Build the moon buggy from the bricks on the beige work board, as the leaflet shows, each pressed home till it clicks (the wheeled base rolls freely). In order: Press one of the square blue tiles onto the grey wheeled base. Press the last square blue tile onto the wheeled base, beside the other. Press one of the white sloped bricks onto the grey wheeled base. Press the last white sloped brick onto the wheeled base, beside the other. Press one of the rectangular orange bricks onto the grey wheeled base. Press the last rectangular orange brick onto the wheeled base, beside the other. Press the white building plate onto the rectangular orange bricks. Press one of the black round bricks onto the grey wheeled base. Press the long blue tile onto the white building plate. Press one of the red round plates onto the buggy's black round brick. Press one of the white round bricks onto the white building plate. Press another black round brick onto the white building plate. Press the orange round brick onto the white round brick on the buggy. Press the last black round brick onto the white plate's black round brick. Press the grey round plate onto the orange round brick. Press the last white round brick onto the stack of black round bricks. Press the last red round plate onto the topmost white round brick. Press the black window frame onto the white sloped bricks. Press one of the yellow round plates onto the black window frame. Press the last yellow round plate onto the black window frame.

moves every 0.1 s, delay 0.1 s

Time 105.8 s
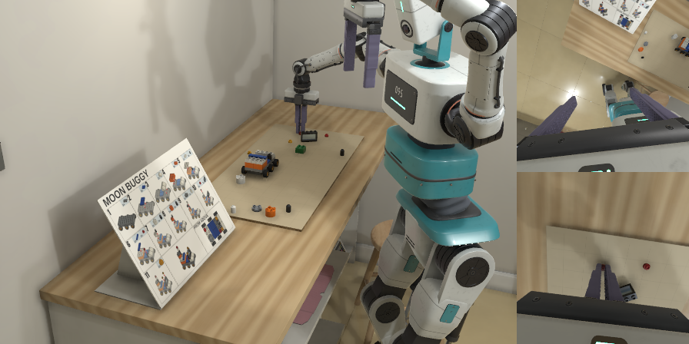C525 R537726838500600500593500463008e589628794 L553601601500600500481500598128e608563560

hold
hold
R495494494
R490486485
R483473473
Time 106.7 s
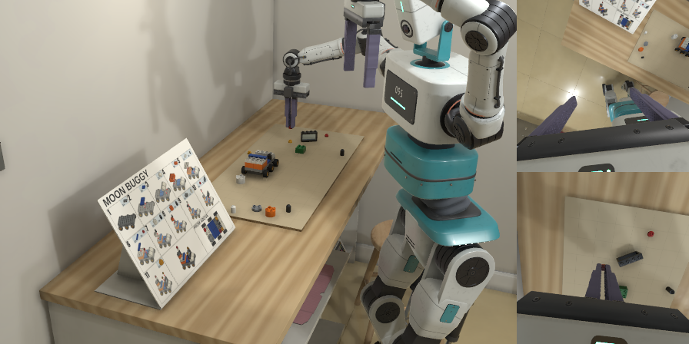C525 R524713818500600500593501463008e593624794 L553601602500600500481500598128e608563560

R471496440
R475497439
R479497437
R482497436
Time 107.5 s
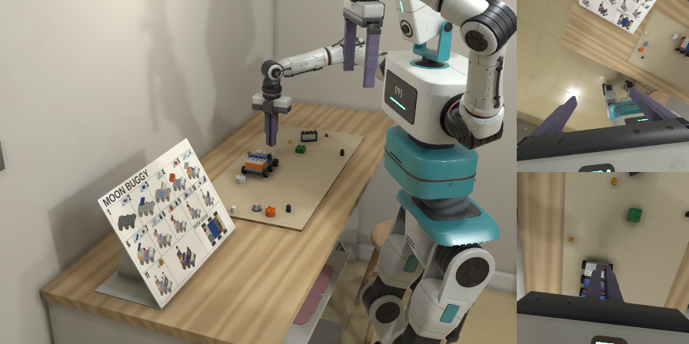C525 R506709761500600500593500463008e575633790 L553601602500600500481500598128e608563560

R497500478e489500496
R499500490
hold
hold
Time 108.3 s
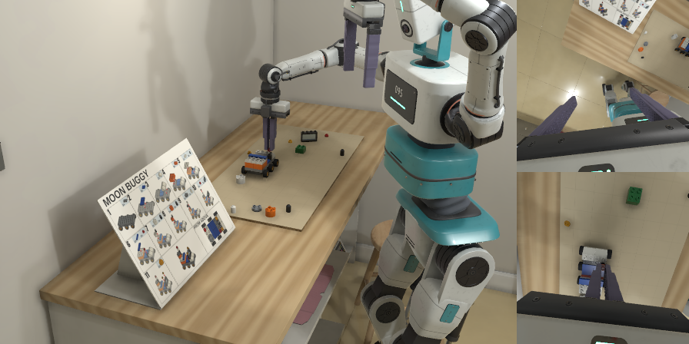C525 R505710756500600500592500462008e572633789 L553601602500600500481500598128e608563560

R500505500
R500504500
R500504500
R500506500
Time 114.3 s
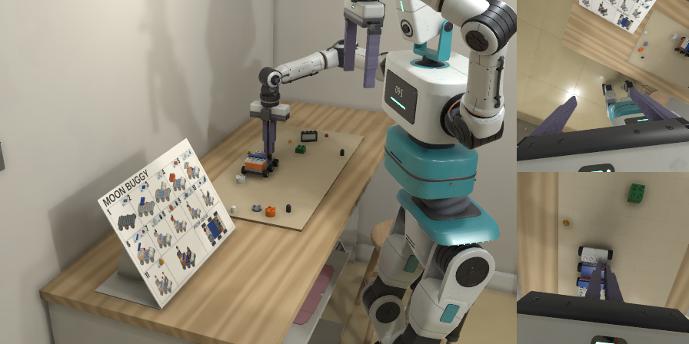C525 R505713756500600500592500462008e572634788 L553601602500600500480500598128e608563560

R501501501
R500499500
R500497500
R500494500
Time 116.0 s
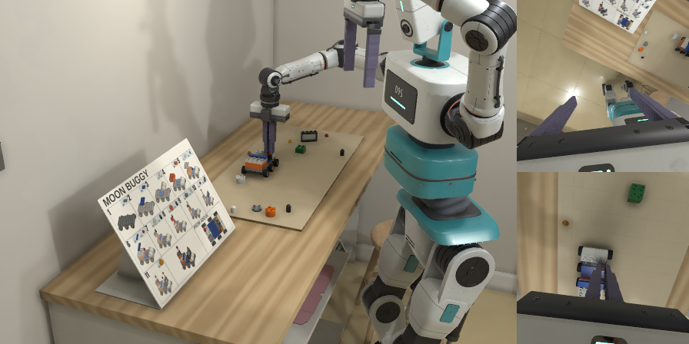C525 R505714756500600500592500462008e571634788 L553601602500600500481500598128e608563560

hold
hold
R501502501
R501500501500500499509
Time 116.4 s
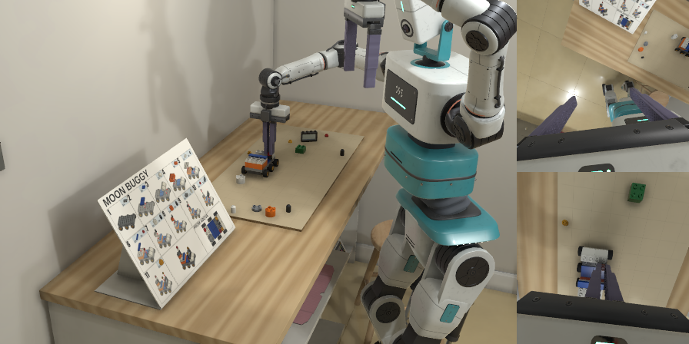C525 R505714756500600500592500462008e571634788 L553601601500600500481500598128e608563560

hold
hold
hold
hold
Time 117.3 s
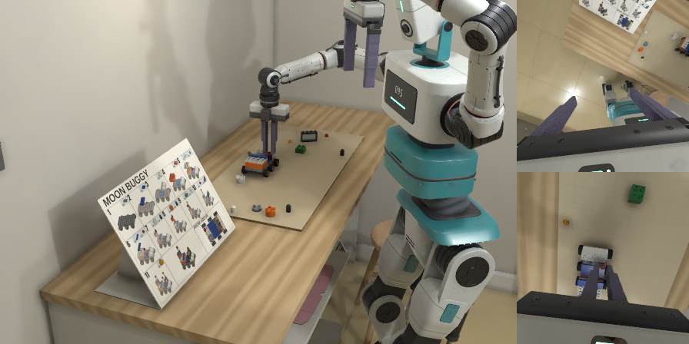C525 R504711754500600500594500467017e570634788 L553601602500600500481500598128e608563560

R484495462500469500500
R475499459500463500500e463508478
R466500461500459500500e460506473
R461499469500461500500
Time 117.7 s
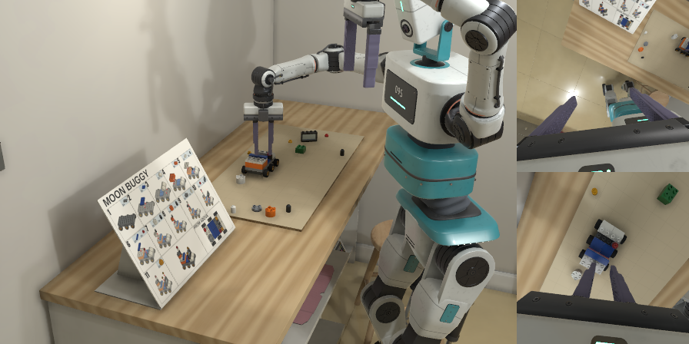C525 R497708740500600500600500508044e559637782 L553601602500600500481500598128e608563560

R462501478500466500500
R470509486500475501500
R482518493500484501500
R492520498500493501500
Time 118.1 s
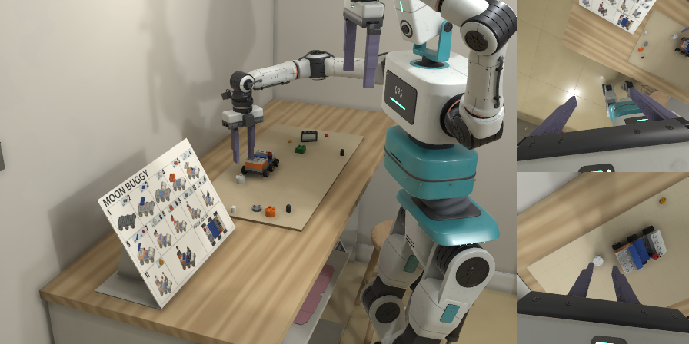C525 R482710729501600500583499556044e545639769 L553601602500600500481500598128e608563560

R497517500
R499510500
hold
hold
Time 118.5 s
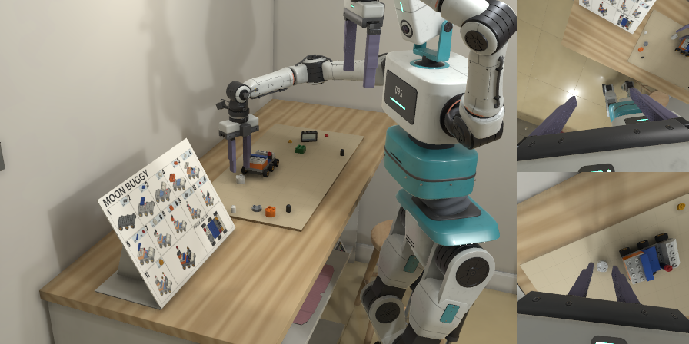C525 R480717728500600500579499561044e543642767 L553601602500600500481500598128e608563560

R501500501500500500500
R500500500500499500500
R500502499500497500500
R501505499500493500500
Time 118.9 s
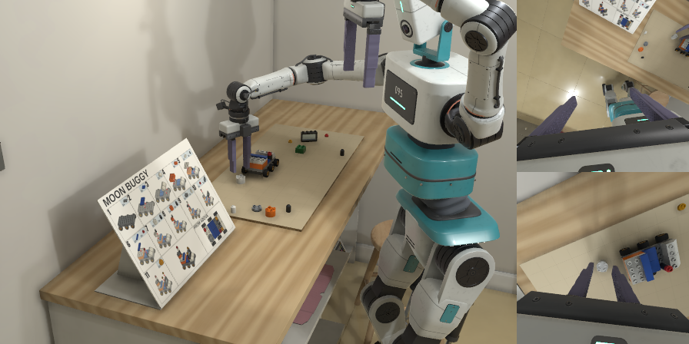C525 R480717728500600500578500562044e544642767 L553601602500600500481500598128e608563560

R502507499500488500500
R502507498500484500500
R501507498500486500500
R501508498500491500500
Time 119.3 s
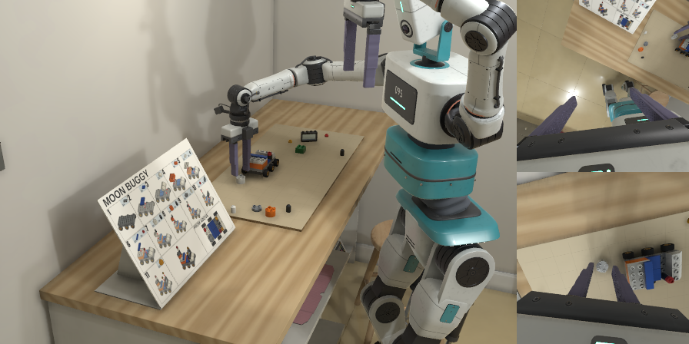C525 R480720728500600500565500576044e544643767 L553601602500600500481500598128e608563560

R500512500500496500500
R500514500
R500510500
R500506500
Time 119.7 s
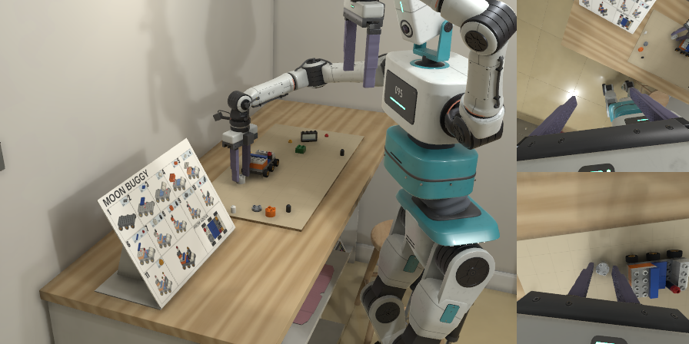C525 R480725728500600500561500580044e543645766 L553601602500600500481500598128e608563560

hold
hold
R500500500500500500493
hold
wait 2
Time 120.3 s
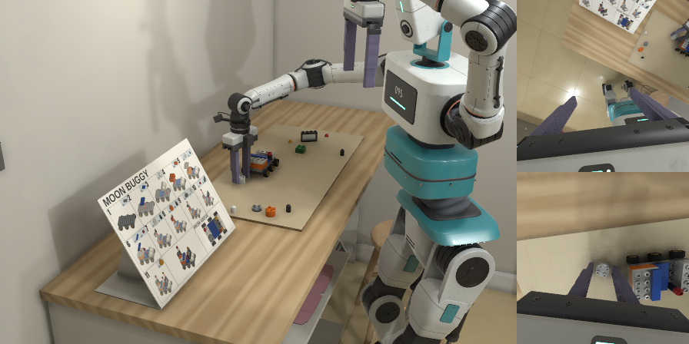C525 R480726728500600500561500580044e543645766 L553601602500600500481500598128e608563560

R500500500500500500493
hold
R500500500500500500493
hold
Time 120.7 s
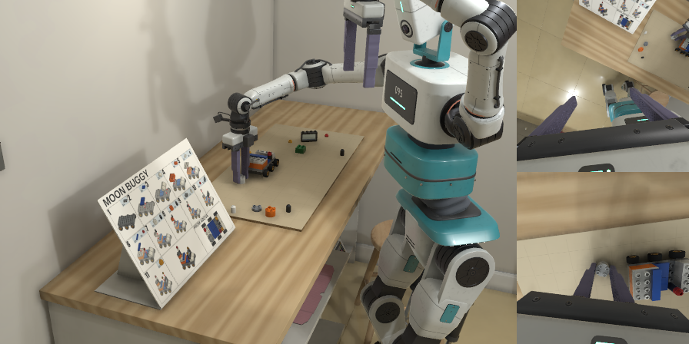C525 R480726728500600500561500580033e543645766 L553601602500600500481500598128e608563560

hold
hold
R500493500500500500493
R500485500500500500504
R501475501500499500500
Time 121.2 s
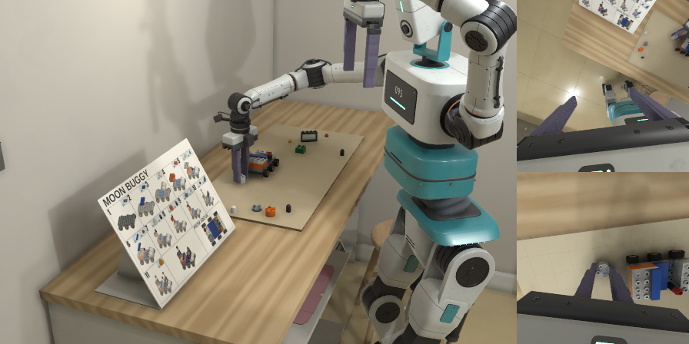C525 R480725728500600501561500580031e544645766 L553601602500600500481500598128e608563560

R504467503500496500500
R511463509500489500500
R520465515500481499500
R527478520500474499500
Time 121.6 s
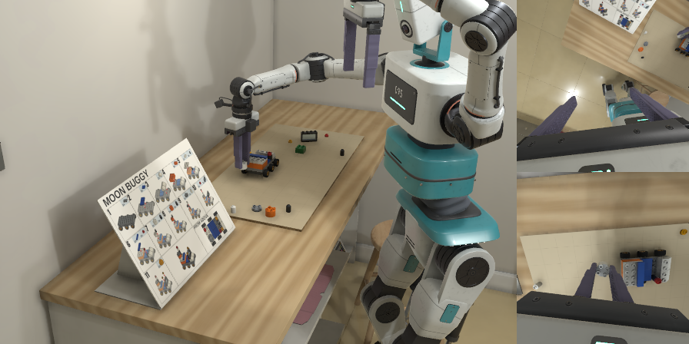C525 R483711729499600501554500584031e546640770 L553601602500600500481500598128e608563560

R530494522500471499500
R524506518500477499500
R515509511500486499500
R507507505500493499500
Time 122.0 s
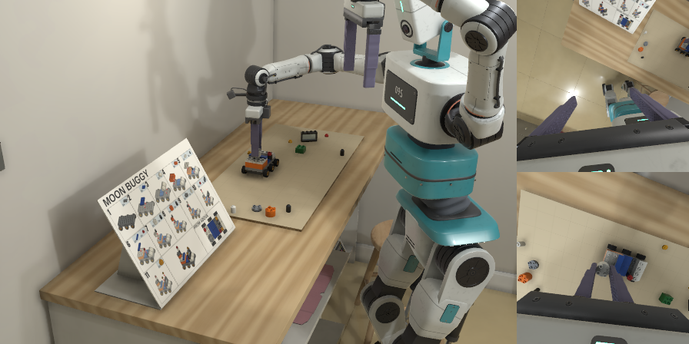C525 R494707738499600500518500598031e557636780 L553601602500600500481500598128e608563560

hold
hold
hold
R500501501
R500503502
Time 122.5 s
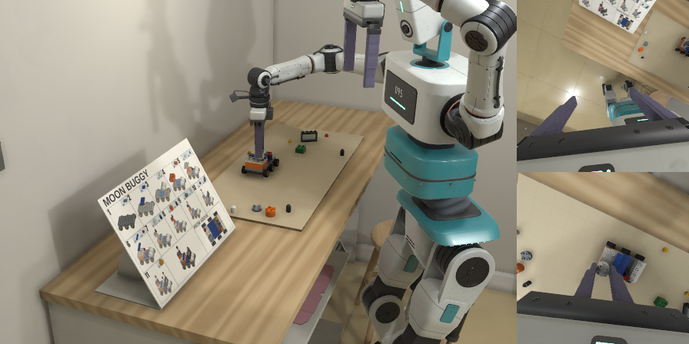C525 R496708739500600500512500599031e558636781 L553601602500600500481500598128e608563560

R501504502
R501503501
R500502501
R500503501
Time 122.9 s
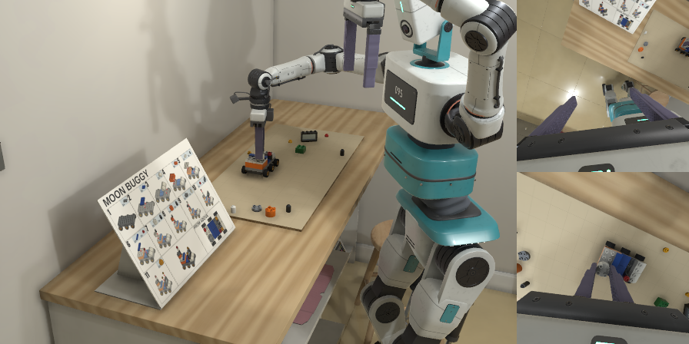C525 R496710740500600500512500599031e559637781 L553601602500600500481500598128e608563560

R500503501
R500503501
R500505500
R500507500
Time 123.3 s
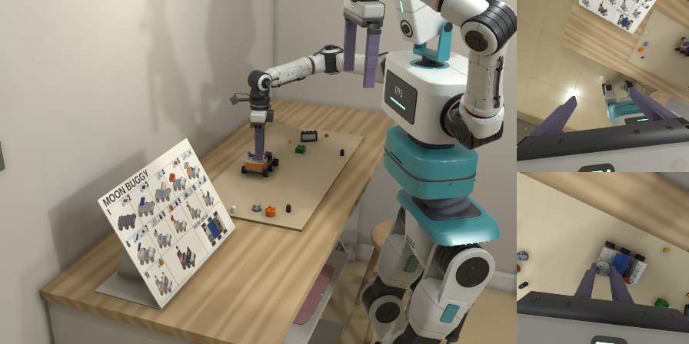C525 R496711740500600500512500599031e559637781 L553601602500600500481500598128e608563560

R500510500
R501512501
R501510501500500500500
hold
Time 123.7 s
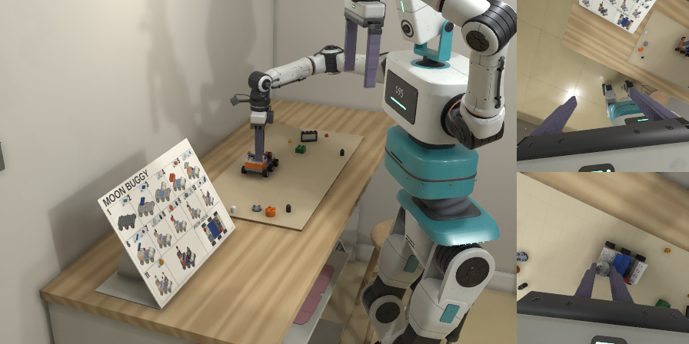C525 R496712740499600500512500599031e559637781 L553601601500600500481500598128e608563560

hold
R501505502
R501501502500500499510
R501500501
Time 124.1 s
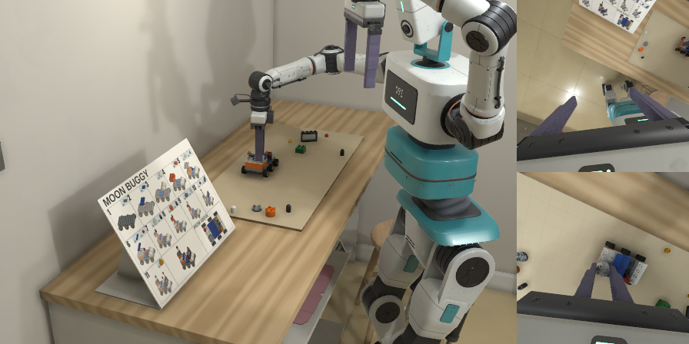C525 R496712740499600500512500599031e559637781 L553601601500600500481500598128e608563560

hold
hold
hold
hold
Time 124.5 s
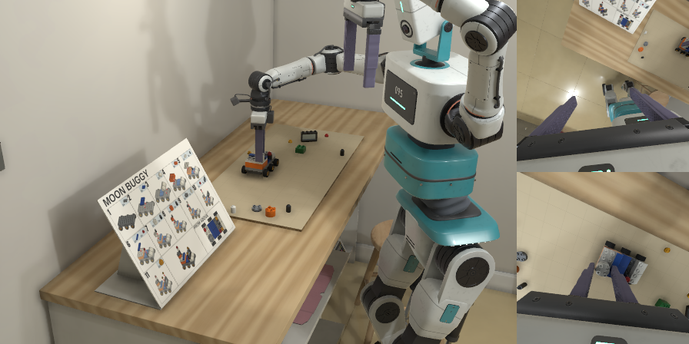C525 R497712741500600500512500599041e559637782 L553601602500600500481500598128e608563560

R499498500
R499490500
R500483498
R503483493
R505487484500500500493
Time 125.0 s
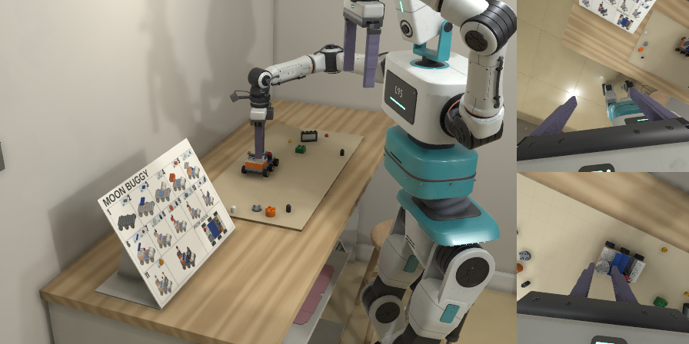C525 R497707740500600500512500599041e559636781 L553601602500600500481500598128e608563560

R510494469
R514500455e486501490
R518506446e479502484
R519510439500500500495e475509478
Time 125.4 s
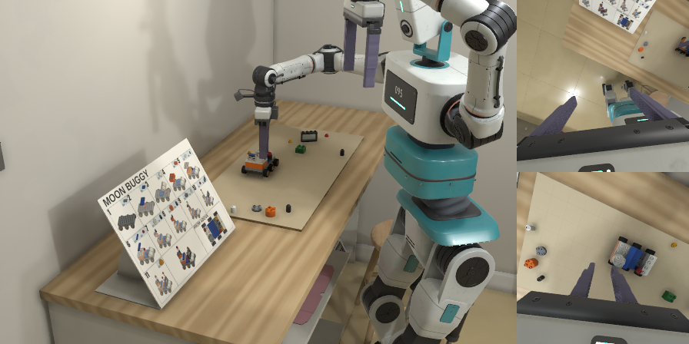C525 R501705727500600500512500599034e555636779 L553601602500600500481500598128e608563560

R520512437e472513472
R521513437e471512467
R521513438
R519512441
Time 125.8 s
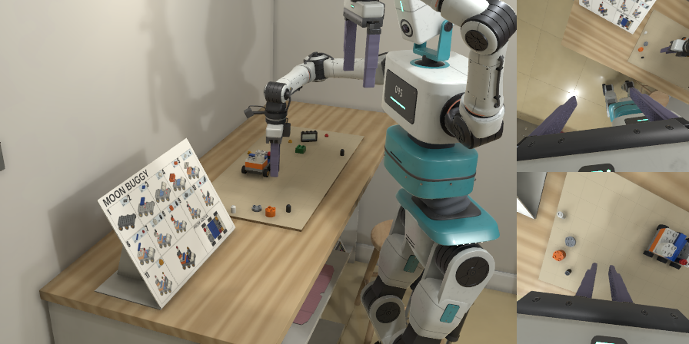C525 R510710700500600501512499599029e543641767 L553601602500600500481500598128e608563560

R516512451
R512512464
R506510480
R502506491
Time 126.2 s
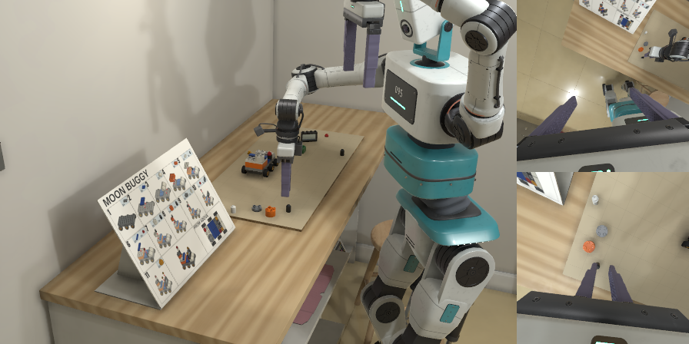C525 R517715678500600501512499599029e534646751 L553601602500600500481500598128e608563560

R501503497
hold
hold
hold
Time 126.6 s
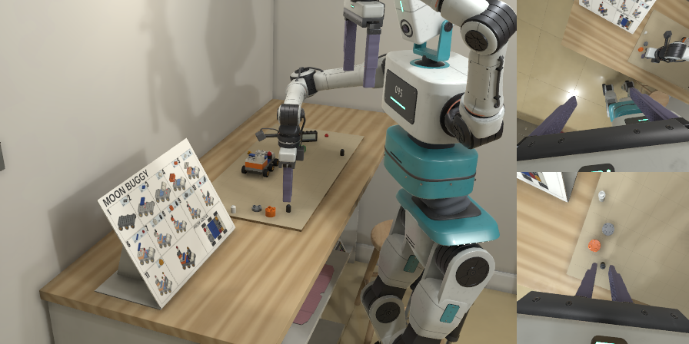C525 R517717676500600501512499599029e533647749 L553601602500600500481500598128e608563560

R501504500
R502508500
R503510501
R503511500
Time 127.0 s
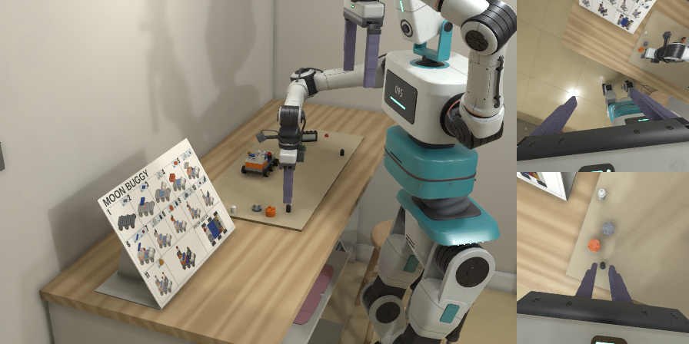C525 R518719676500600501512500599029e534649749 L553601602500600500481500598128e608563560

R502512500
R500511500
R499509500
R500507500
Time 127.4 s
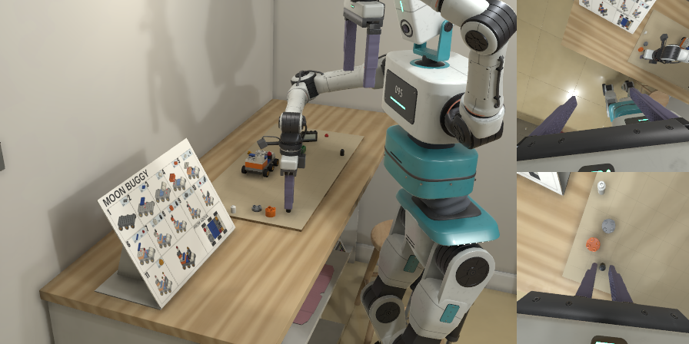C525 R519723676500600501512499599029e534651749 L553601602500600500481500598128e608563560

R500505500
R500504500
hold
hold
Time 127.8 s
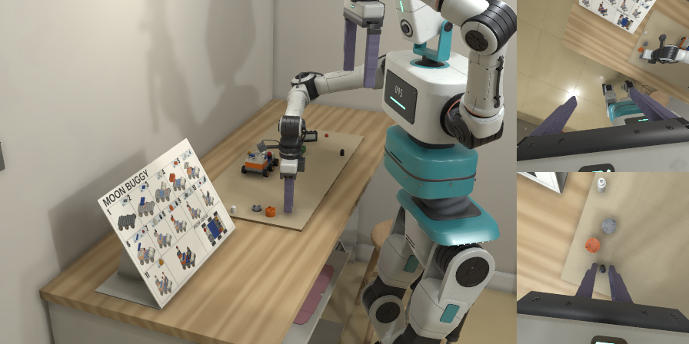C525 R519726676500600500512500599029e534652749 L553601602500600500481500598128e608563560

R500500500500501500495
hold
R500500500500500500500
R500500500500500500495
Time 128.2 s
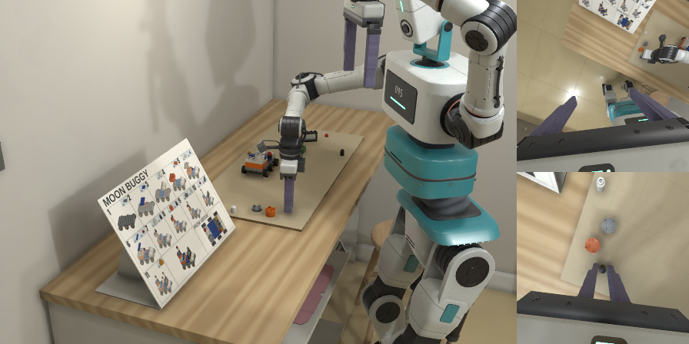C525 R519726676500600500513500599024e534652749 L553601602500600500481500598128e608563560

hold
R500500500500500500495
hold
R500500500500500500495
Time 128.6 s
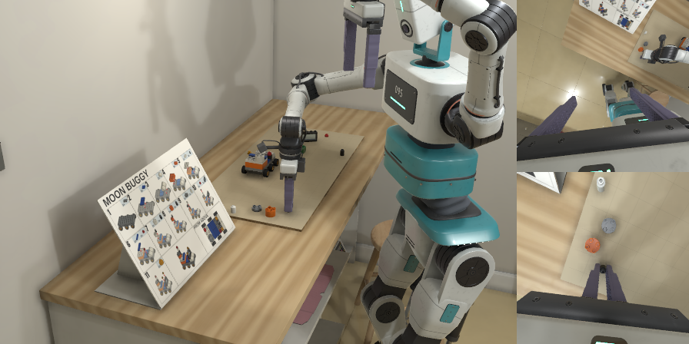C525 R519726676500600500513500599015e534652749 L553601602500600500481500598128e608563560

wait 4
R495493506
R489485514
R479475525
R471468535
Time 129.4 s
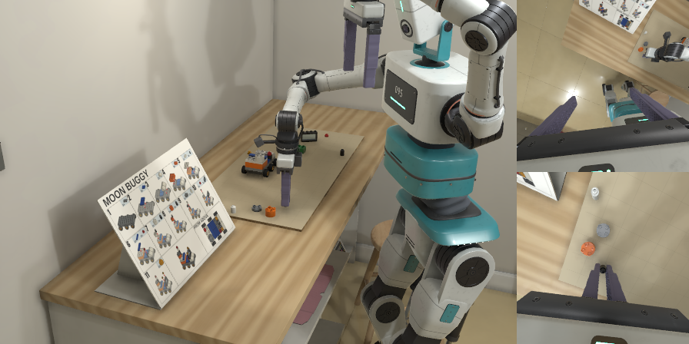C525 R515722680500600500513500599015e535650751 L553601602500600500481500598128e608563560

R466474546
R464484553
R466488557
R470488559
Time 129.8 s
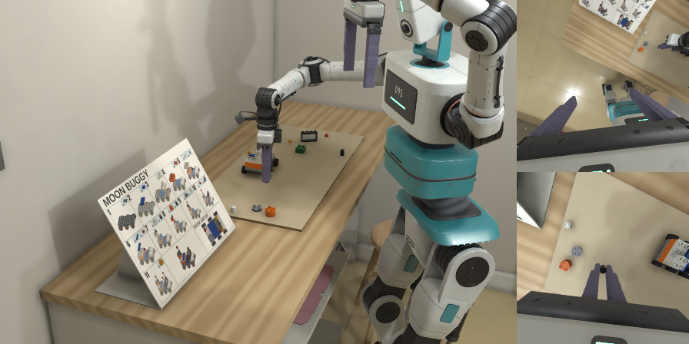C525 R500711701500600500513500599015e540642763 L553601602500600500481500598128e608563560

R475487561
R480488562501499500500
R484489558
R488490550
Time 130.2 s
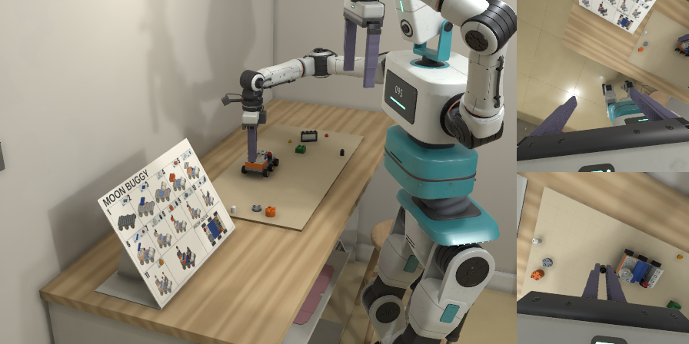C525 R489705731500600500512500599015e550637775 L553601602500600500481500598128e608563560

R493496536
R496502522
R498503510
hold
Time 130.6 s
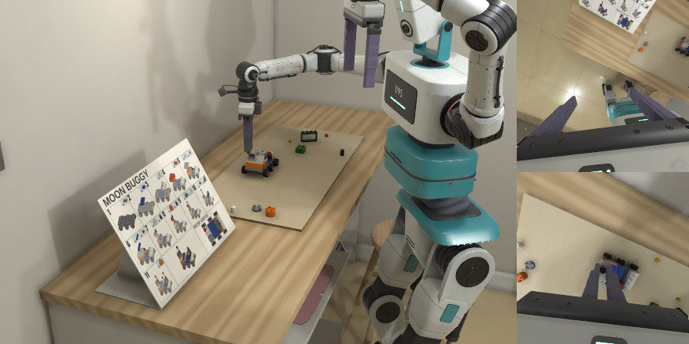C525 R486705742500600500512500599015e553636777 L553601602500600500481500598128e608563560

hold
hold
R500504500
R499507500
R499510500
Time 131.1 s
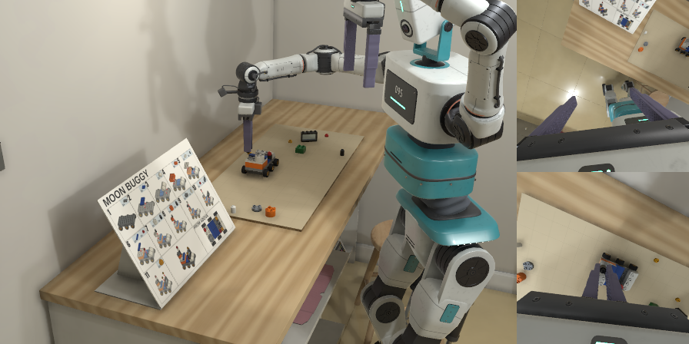C525 R486706743500600501512499599015e553637777 L553601602500600500481500598128e608563560

R500512499
R500510499
R500506500
R500504500
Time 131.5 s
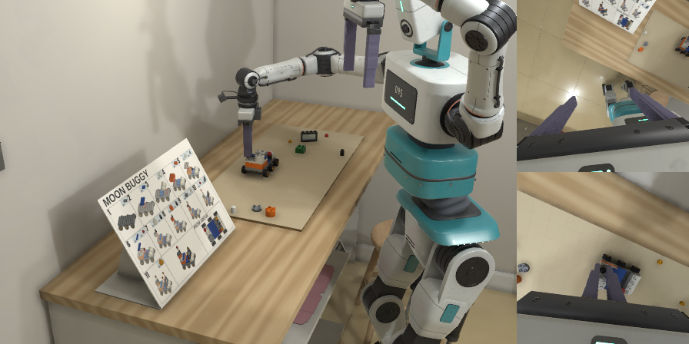C525 R486710742500600501512499599015e553638777 L553601602500600500481500598128e608563560

R500503500
R500503500
R500504500
R500504500
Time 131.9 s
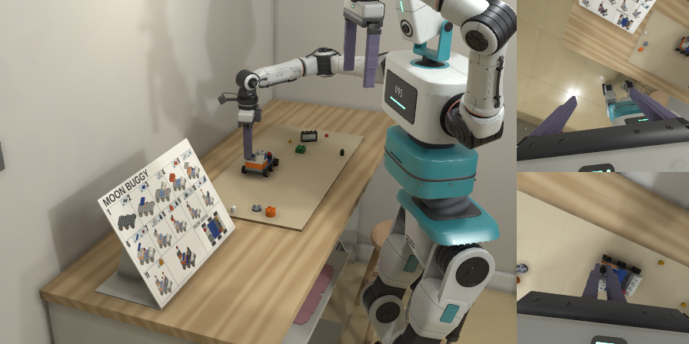C525 R486711742500600501512499599015e553638777 L553601602500600500481500598128e608563560

hold
hold
hold
R500500500500500500510
hold
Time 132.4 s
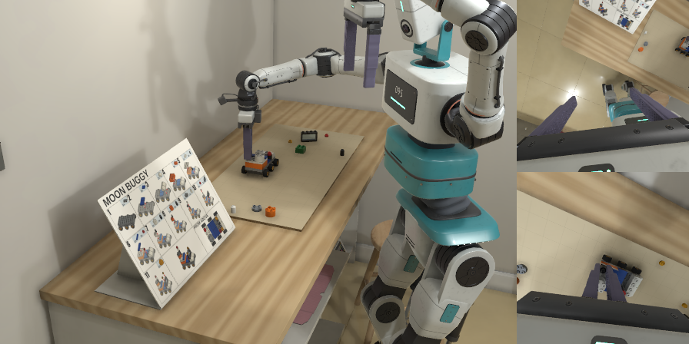C525 R486712742500600501512499599015e553638777 L553601602500600500481500598128e608563560

hold
hold
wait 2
R500499500
R500493500
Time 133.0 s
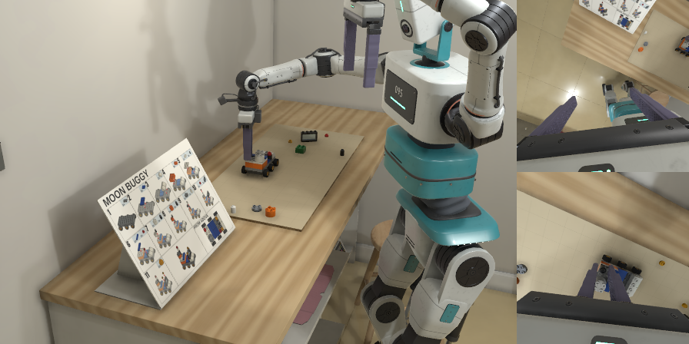C525 R486712742500600501512499599025e553638777 L553601602500600500481500598128e608563560

R500487499
R502483493
R504483484500500500519
R507490469e492496494
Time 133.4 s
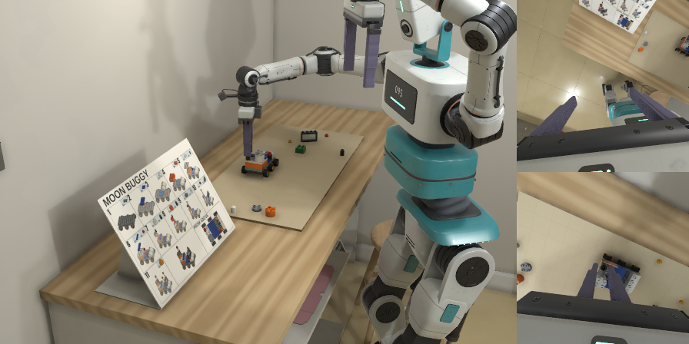C525 R487707741500600501512499599025e553637777 L553601602500600500481500598128e608563560

R510498456e487499489
R513505445e483504484
R515510438
R515512436
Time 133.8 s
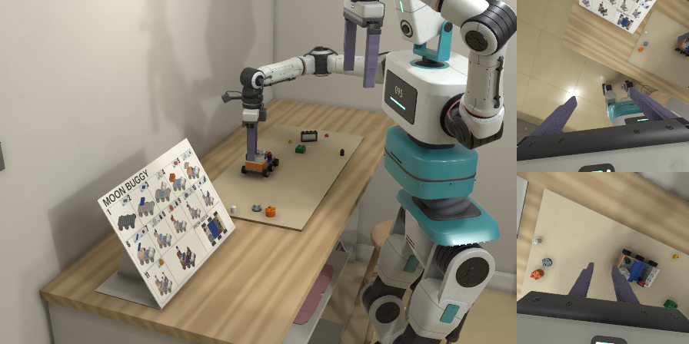C525 R492706719499600501512499599044e545638769 L553601602500600500481500598128e608563560

R515512437
R515512437499500500500
R515512437
R514512442
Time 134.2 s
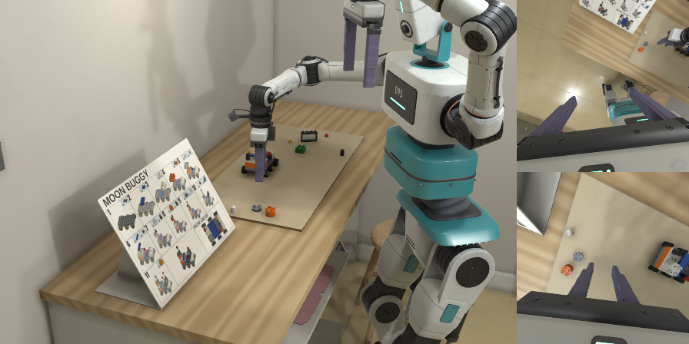C525 R498711694500600501512499599044e537642758 L553601602500600500481500598128e608563561

R512511450
R508510465
R505508480
R503505491
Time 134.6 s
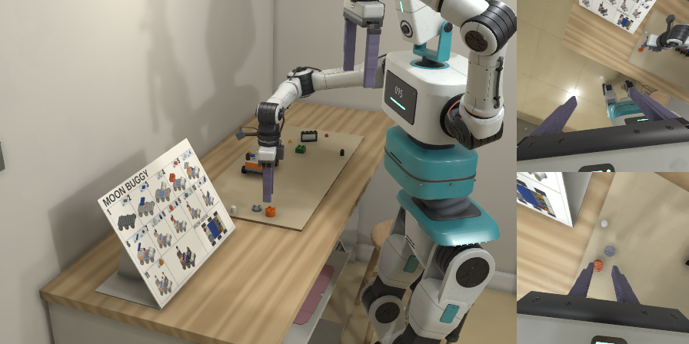C525 R503716672500600501512499599044e530647741 L553601601500600500481500598128e608563560

hold
hold
hold
R500504500
